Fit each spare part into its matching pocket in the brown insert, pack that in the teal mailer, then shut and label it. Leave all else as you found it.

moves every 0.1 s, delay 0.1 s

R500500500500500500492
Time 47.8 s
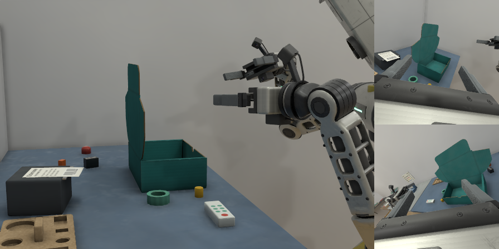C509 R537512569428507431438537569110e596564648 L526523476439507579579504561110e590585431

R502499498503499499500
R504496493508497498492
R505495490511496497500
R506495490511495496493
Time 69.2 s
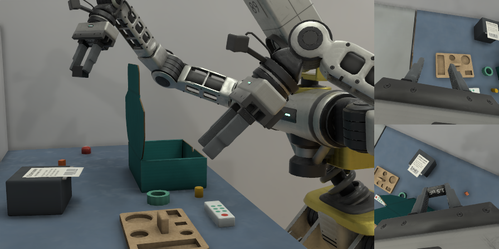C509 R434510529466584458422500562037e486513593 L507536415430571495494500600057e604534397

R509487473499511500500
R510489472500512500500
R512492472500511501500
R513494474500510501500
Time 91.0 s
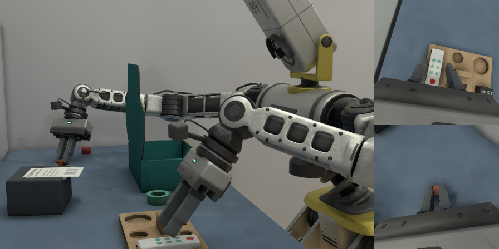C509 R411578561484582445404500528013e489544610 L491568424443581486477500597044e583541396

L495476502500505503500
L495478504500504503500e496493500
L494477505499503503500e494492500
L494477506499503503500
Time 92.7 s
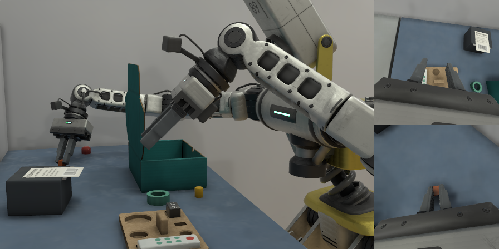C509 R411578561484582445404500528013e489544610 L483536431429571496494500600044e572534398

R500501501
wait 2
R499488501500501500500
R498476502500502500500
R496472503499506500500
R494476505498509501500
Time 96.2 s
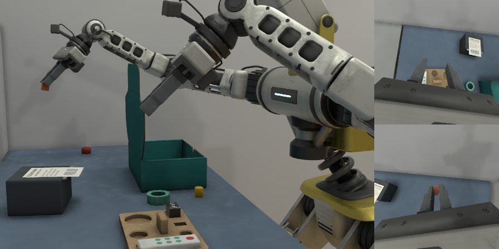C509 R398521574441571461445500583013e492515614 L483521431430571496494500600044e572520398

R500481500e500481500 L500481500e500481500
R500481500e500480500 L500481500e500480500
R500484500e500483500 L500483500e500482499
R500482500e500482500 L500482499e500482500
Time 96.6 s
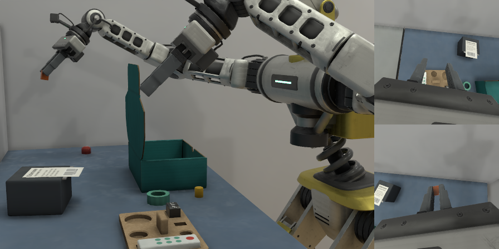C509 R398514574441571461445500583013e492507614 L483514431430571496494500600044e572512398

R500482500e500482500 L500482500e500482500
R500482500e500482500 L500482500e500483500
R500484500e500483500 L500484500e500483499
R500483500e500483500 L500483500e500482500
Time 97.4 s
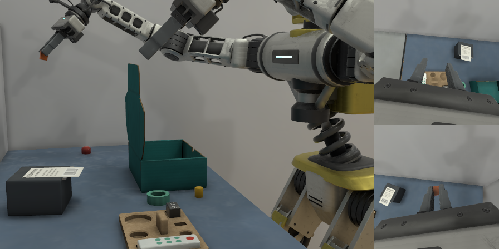C509 R398500574441571461445500583013e492493615 L483500431429571496494500600044e572498398

hold
R500500500
hold
hold
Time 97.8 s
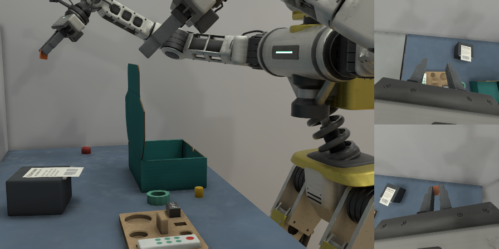C509 R398500574441571461445500583013e492493615 L483500431430571496494500600044e573497397

L500499500 B498500502
B492500512
B484500528
R501499498 L502499499 B474499544
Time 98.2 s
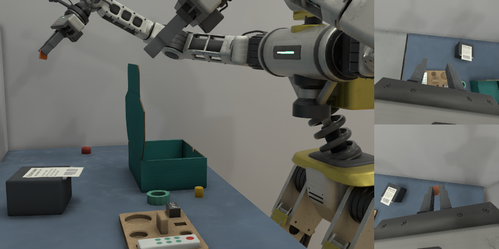C509 R399501568443571459442500581013e492493613 L489500428430571493490500599044e580497398

B467498557
R501499499 L502499500 B461498565
B459498570
R501499499 B459497570
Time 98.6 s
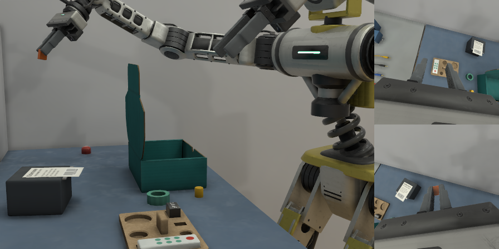C509 R409500539451571449428500569013e492493600 L524500418432571480472500596044e619497406

B462497566
B467498557
R499500501 B475499545
R499500501 B483499530
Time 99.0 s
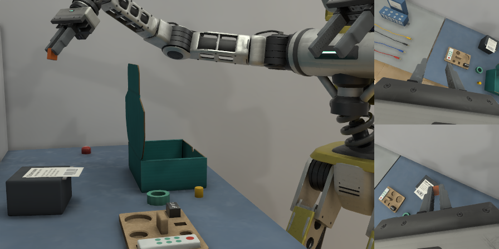C509 R423500514460571441417500556013e494493589 L556500416436571469456500590044e652497419

B493500513
R498501503 L497500500
hold
hold
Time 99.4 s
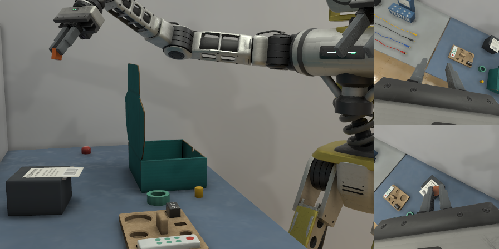C509 R424500512462571440416500554013e494493588 L560500415437571468454500589044e656497421

hold
hold
hold
R506506489501503499500
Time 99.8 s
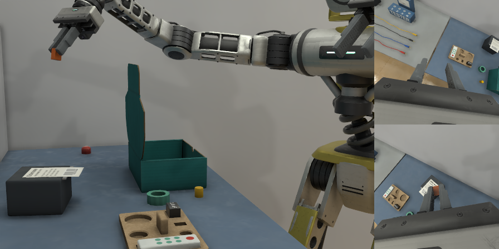C509 R424500512462571440416500554013e494493588 L560500415437571468454500589044e656497421

R512512478502506499500
R515514474503507499500
R514512477502506498500
R514511479501505498500
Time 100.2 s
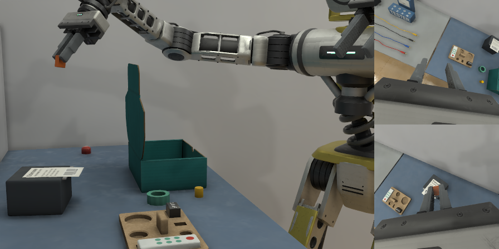C509 R430505502458573446421500561013e494494584 L560500415437571468454500589044e656497421

R515511479501505499500
R516511480502506499500
R517510480502506499500
R517511481501505499500
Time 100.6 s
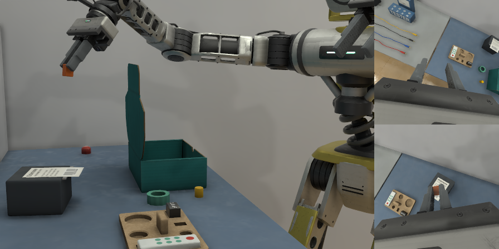C509 R438510493455575452427500568013e493495580 L560500415437571468454500589044e656497421

R517511481501505499500
R518511481501505499500
R519511481501505499500
R519511483501505499500
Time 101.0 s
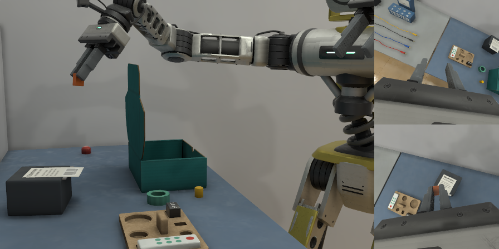C509 R445515485452576456432500573013e493495574 L560500415437571468454500589044e656497421

R520511483501504499500
R520512483501504499500
R521513484501504498500
R521513484501504498500
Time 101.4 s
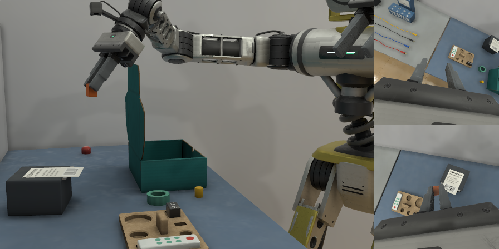C509 R454520478452578460437500577013e494496569 L560500415437571468454500589044e656497421

R521513485501504499500
R521514486501504499500
R521515486501504499500
R520515486501504499500
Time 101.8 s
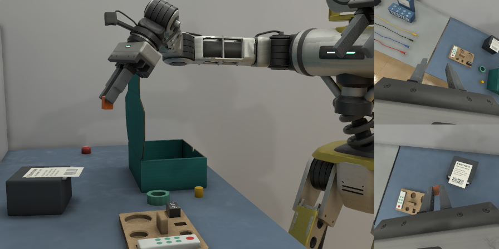C509 R462526472451579464441500581013e494498562 L560500415437571468454500589044e656497421

R520516487500503499500
R521517488500503499500
R521517489501504499500
R520517488501504499500
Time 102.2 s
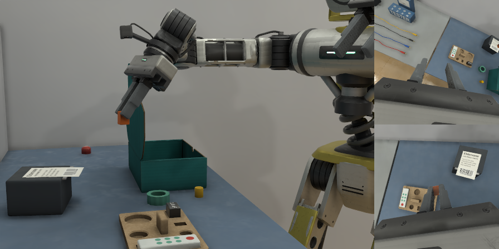C509 R472533466450580468446500584013e496501556 L560500415437571468454500589044e656497421

R519518489501504499500e505504485
R519519490500504499500e505504485
R519518490500504499500
R519520491500504500500
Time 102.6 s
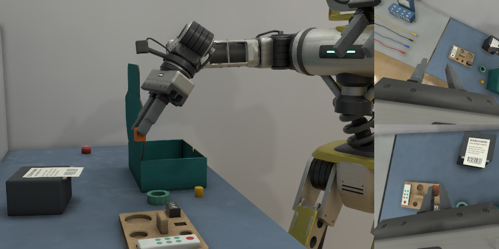C509 R480541462449581471451500587013e498503550 L560500415437571468454500589044e656497421

R518519491500504500500
R518521492501505499500
R518521491501505499500
R519523491500505500500
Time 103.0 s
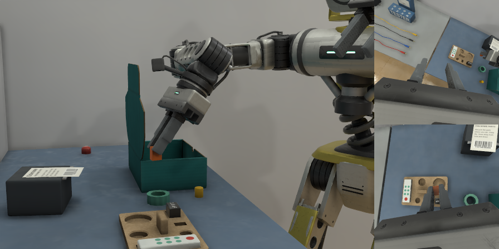C509 R487550458447581476457500590013e501507543 L560500415437571468454500589044e656497421

R519523491500506500500
R520524491500506499500
R520524491500506499500
R519525491500506500500
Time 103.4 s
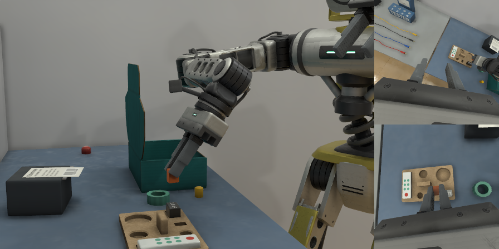C509 R495559455446582480465500594013e506512536 L560500415437571468454500589044e656497421

R518525491500506500500
R519526491500506500500
R518525492500506500500
R512516495500504500500
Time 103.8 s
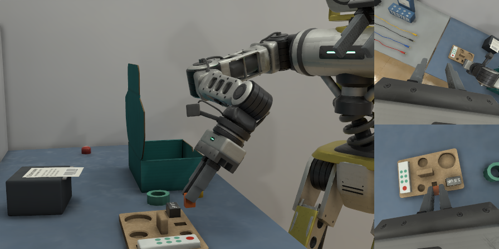C509 R503571451444582486474500597013e514518528 L560500415437571468454500589044e656497421

hold
hold
hold
R500500499
